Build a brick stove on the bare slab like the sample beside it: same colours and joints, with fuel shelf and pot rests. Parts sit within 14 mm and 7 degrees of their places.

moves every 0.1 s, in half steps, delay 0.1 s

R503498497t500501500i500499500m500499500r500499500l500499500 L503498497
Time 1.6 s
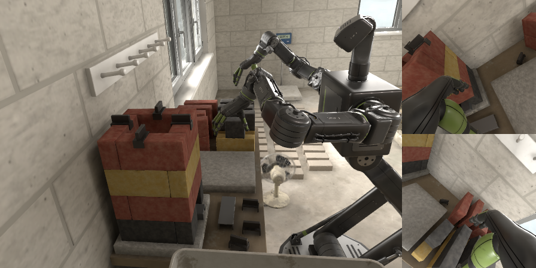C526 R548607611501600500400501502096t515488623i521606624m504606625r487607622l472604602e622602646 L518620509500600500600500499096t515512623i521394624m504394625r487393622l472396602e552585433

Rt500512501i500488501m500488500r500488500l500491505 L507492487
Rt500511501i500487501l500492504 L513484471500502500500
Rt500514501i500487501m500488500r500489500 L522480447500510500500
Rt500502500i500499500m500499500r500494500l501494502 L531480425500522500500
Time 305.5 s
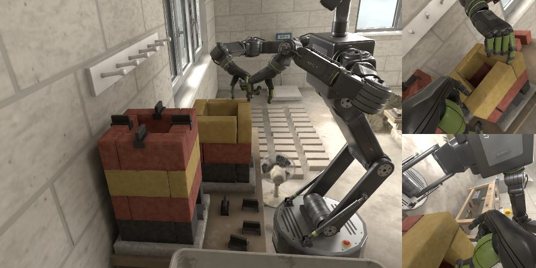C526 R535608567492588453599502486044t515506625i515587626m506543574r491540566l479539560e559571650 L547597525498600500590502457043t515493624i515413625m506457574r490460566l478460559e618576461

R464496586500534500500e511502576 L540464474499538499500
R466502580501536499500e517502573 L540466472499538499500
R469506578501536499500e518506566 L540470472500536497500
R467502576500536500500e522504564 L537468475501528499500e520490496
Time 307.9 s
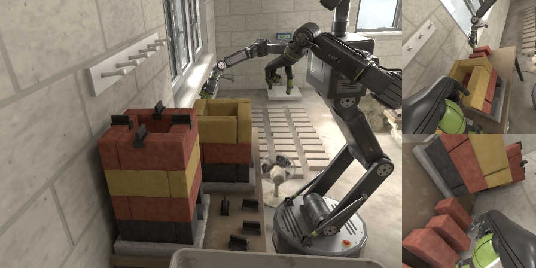C526 R494648653456589509482501402044t515506625i515587626m506543574r491540566l479539560e583583702 L563583513499600500561501421043t515493624i515413625m506457574r490460566l479461560e631573458

R503556500
R501528501500502503500
R501508501
R503498500500500500500
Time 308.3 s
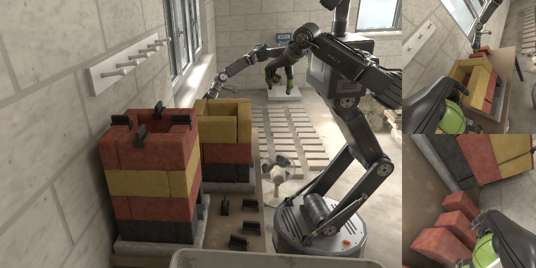C526 R494662653456589512476501403044t515506625i515587626m506543574r491540566l479539560e582590700 L563584513499600500561501421043t515493624i515413625m506457574r490460566l479461560e631573458

hold
hold
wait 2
L502498504
hold
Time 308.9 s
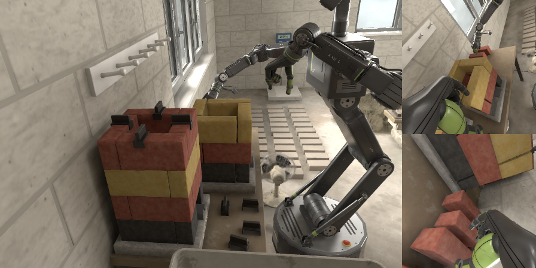C526 R494662653456589512475501403044t515506625i515587626m506543574r491540566l479539560e582590700 L563584513499600500561501421043t515493624i515413625m506457574r490460566l479461560e631573458

L503498503
hold
hold
B500499503
B500494514
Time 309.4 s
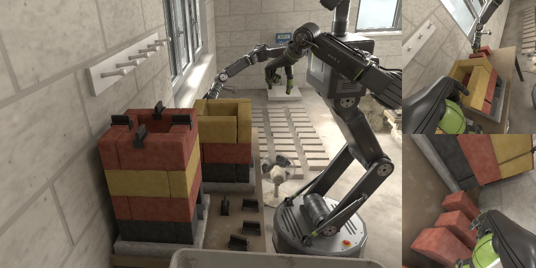C526 R494662653456589512476501403044t515506625i515587626m506543574r491540566l479539560e582590700 L563584513499600500561501421043t515493624i515413625m506457574r490460566l479461560e631573458

B499486532
B499480546
B499478550
B500481544
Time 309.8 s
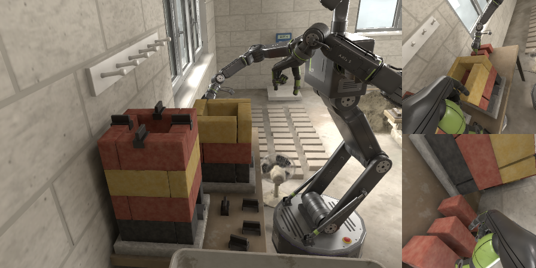C526 R490662644455589508484501401044t515506625i515587626m506543574r491540566l479539560e573590699 L570584511500600501567501426043t515493624i515413625m506457574r490460566l479461560e642573462

B500488529
hold
hold
hold
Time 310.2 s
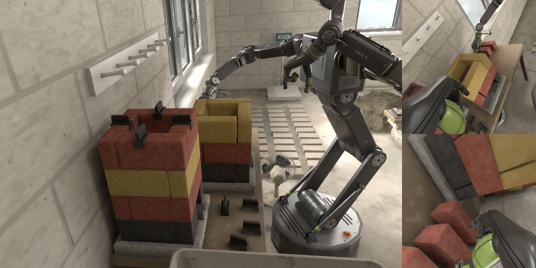C526 R485662636455589504493500400044t515506625i515587626m506543574r491540566l479539560e563590697 L578583511499600500574500433043t515493624i515413625m506457574r490460566l479461560e654573467

hold
hold
hold
hold
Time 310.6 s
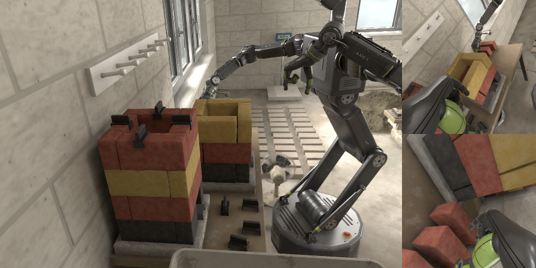C526 R486662635455589504493501400044t515506625i515587626m506543574r491540566l479539560e564590697 L578584509499600500574501432043t515493624i515413625m506457574r490460566l479461560e654573467

hold
hold
hold
R504504501i500499500
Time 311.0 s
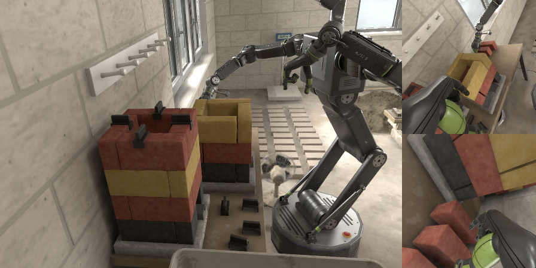C526 R485662635455589504493501400044t515506625i515587626m506543574r491540566l479539560e564590697 L578584510499600500574501432043t515493624i515413625m506457574r490460566l479461560e654573467

R507512501497502500500t500506500i500494500m500500499r500500499l500500499
R507516501497504500500t500502500i500498500m499500500r499500500l501500500
R506514503t500508500i500492500m500500498r500500498l500500499
R504506501t500498500i500502500m500500501r500500501l500500501
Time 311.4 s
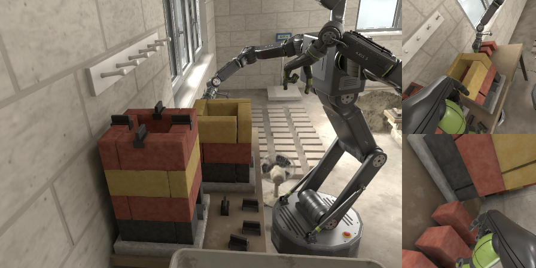C526 R486664635455589504491500400039t515510625i515583626m506543574r490540565l479539559e564591697 L578584510499600500574501432043t515493624i515413625m506457574r490460566l479461560e654573467

Ri500503500
Rm500500501
hold
R501500501
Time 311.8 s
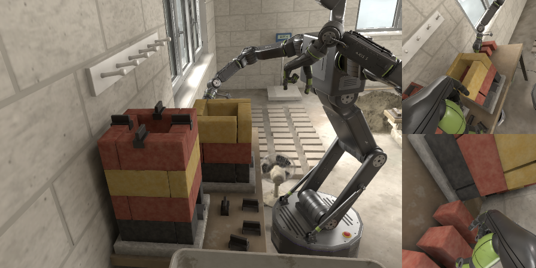C526 R487666635455589504491500400041t515508625i515585626m506543574r490540566l479539560e564592697 L578584510499600500574501432043t515493624i515413625m506457574r490460566l479461560e654573467

R501510501
R503520500
R503526500
R501528501
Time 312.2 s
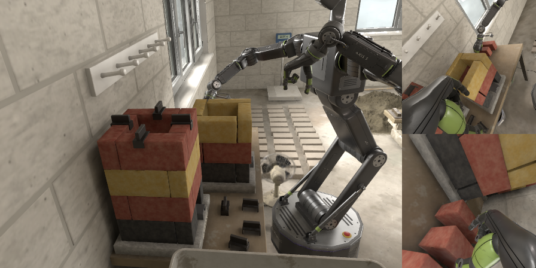C526 R487669635455589504491500400042t515508625i515586626m506543574r490540566l479539560e564593697 L578584510499600500574501432043t515493624i515413625m506457574r490460566l479461560e654573467

R501530501
R501528501
R501526501
R501522501
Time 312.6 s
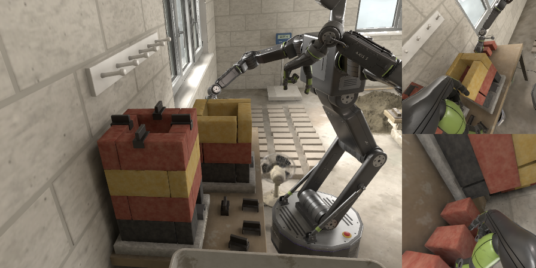C526 R487676635455589504491500400042t515508625i515586626m506543574r490540566l479539560e564598695 L578584510499600500574501432043t515493624i515413625m506457574r490460566l479461560e654573467

R503512500
hold
hold
Rt501505500i500496500
hold
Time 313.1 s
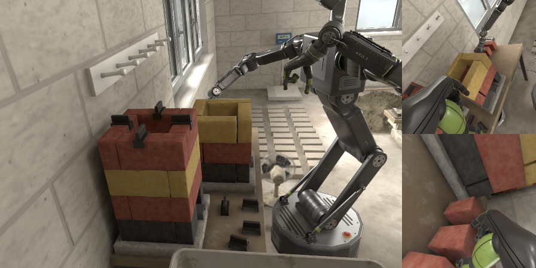C526 R487678635455589504491500400041t515508625i515586626m506543574r490540566l479539560e565600693 L578584510499600500574501432043t515493624i515413625m506457574r490460566l479461560e654573467

Rt500504500i500496500
Rt500503500i500496500
Rt500503500i500496500
Ri500495500
Rt500505499i500494499r500500499l500500499
Rt501516497i502483497m500500497r500500497l500500497
Rt502527495i503473494l501500497
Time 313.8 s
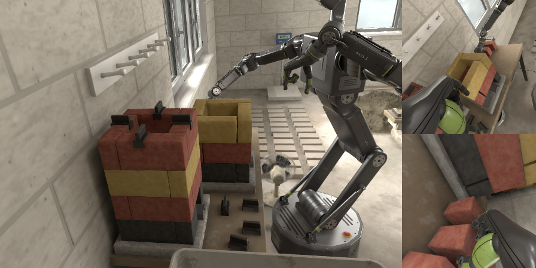C526 R487678635455589504491500400034t515513625i515580626m506543574r490540566l479539560e565600693 L578584510499600500574501432043t515493624i515413625m506457574r490460566l479461560e654573467

Rt502529494i503471493m500500497r500500497
Rt502531493i503469492m500500497r500500497l501501497
R501492501t502531493m500500497
R504488501m500500497r500500497
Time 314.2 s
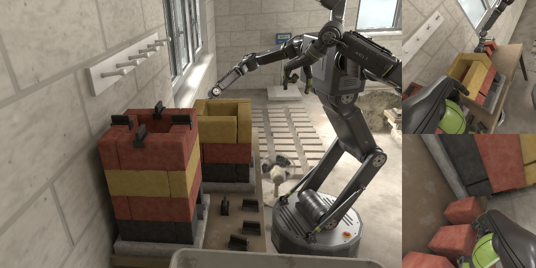C526 R487678635455589504491500400031t515515624i515578625m506544570r490540562l479540556e565600693 L578584510499600500574501432043t515493624i515413625m506457574r490460566l479461560e654573467

R517486499m500500497r500500497l500500498
R534484499e504472523
R555484497500500503500m500500497r500501497l500500498
R568484498500498506500
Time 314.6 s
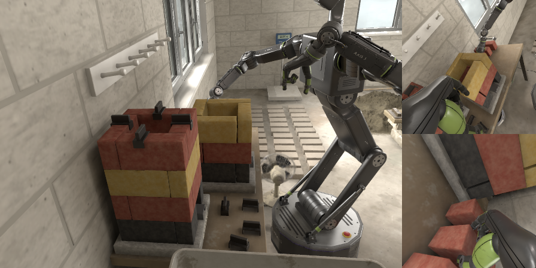C526 R490678636455589504491500400031t515514625i515578625m506544567r491540559l479540554e565598696 L577584510500600500574500432043t515493624i515413625m506457574r490460566l479461560e654573467

R569486496500496506500m500500497l500501498
R564488499500496506500m500501498r499501499
R562490501499496504500e515480525
R561488499497496506500e532506536
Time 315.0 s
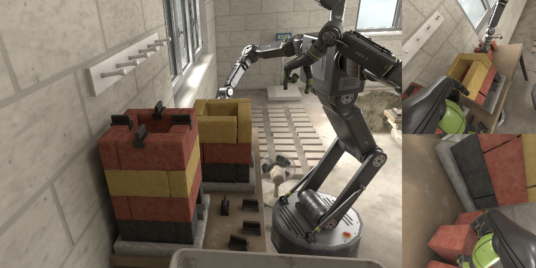C526 R504678636451587504494501400031t515515625i515578625m506544563r490541557l478541552e567590702 L578584510499600500574501432043t515493624i515413625m506457574r490460566l479461560e654573467

R562478501499496507500r500501499l500501499e544522541
R569478502499496507500
R574482503499496510500
R577486506499494510500
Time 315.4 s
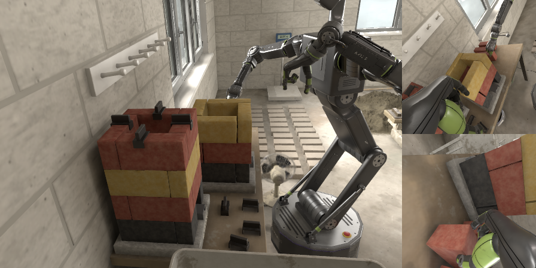C526 R517677637448585502497501400032t516515625i516578625m506544563r490542556l478542551e577594711 L578584510499600500574500432043t515493624i515413625m506457574r490460566l479461560e654573467

R577484506497494509500
R577484506497494509500
R575486507499494507500
R575486507499494507500
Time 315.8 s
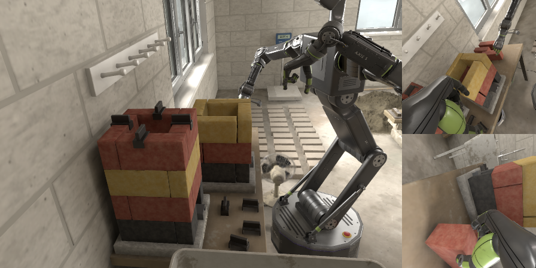C526 R533677638443582500501500400032t517515625i516578626m506544563r490542556l478542551e589598719 L578584510499600500574501432043t515493624i515413625m506457574r490460566l479461560e654573467

R575488507497494506500
R574488509499494504500
R570488507
R560490506499496501500
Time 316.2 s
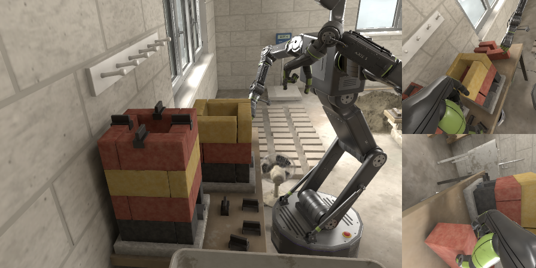C526 R547677641441580497505500400032t517515625i516578626m506544563r490542556l478542551e599598724 L578584510499600500574501432043t515493624i515413625m506457574r490460566l479461560e654573467

R545494504499496501500t499531492r500501500
R528494502
hold
R507490498
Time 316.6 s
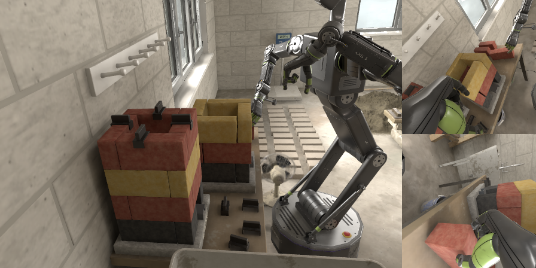C526 R555678642440580496507500400032t517515625i516578626m506544563r490543556l478542551e604597726 L578584510499600500574500432043t515493624i515413625m506457574r490460566l479461560e654573467

hold
Lt500499500i500501500
L501504514t500495500i500504500m500500499r500500499l500500499
L494512536t500499500i500501500r499500500
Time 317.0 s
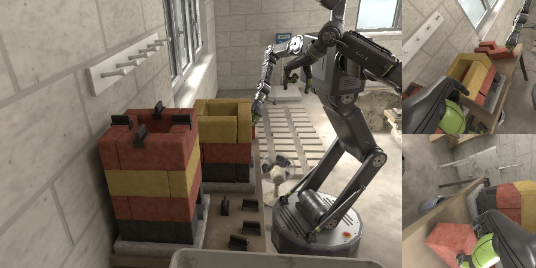C526 R556677642440580496507500400032t517515625i516578626m506544563r490543556l478542551e605597726 L578584510499600500574501432043t515493624i515414625m506457574r490460566l479461560e653573467

L489522561499504501500m499500500
L485530584497508503500m500500501
L482536598496510504500
L483536604493514507500r501500500
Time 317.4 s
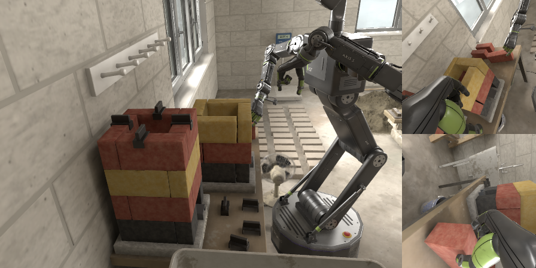C526 R556677641440580496507500400032t517515625i516578626m506544563r490543556l478542551e605596726 L575590525498600498571500429041t515492624i515414625m506457574r490460566l479461559e646574467

L483536604495518509500
L482538601495518509500e413510523
L482538601495518509500
L484536602493518510500
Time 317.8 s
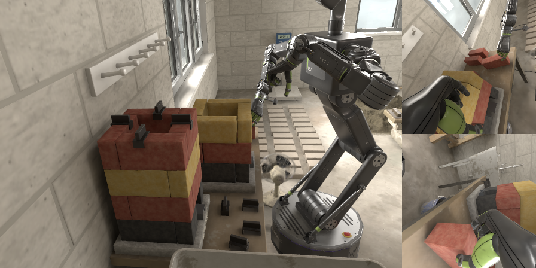C526 R556677642441580496507500400032t517515625i516578626m506544563r490543556l478542551e605596726 L570598547492599494561500421042t516492624i515414625m506457575r491460566l479461559e628578471

L485540601493518510500
R497494500 L485538601496518510500
L484538600496518510500
L484538600495518512500
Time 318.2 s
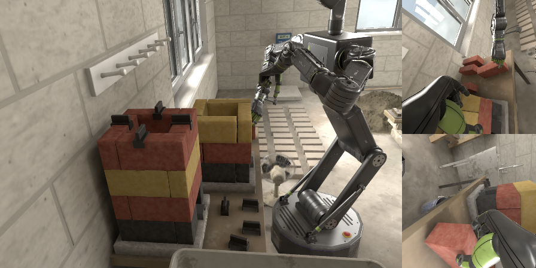C526 R556677642441580495507500400032t517515625i516578626m506544563r490543556l478542551e605596726 L565607570484598491550500413042t515492624i515414625m506457575r491460566l479461559e606582482

L481540597495516512500e425518575
Rt498531492 L479544596496518510500
L475546591498518511500
L472548589498518511500
